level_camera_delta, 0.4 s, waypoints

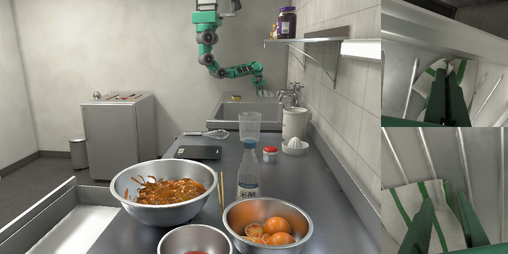R 605 452 2562, 10 99 -2, -97 10 21, 34. L 654 447 2786, 25 97 -3, 96 -25 -14, 3. Base. Camera 1360, -1 27 96, 100 3 0

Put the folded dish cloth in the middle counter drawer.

R500515500500500500500 L500500500500500500503 B500500500
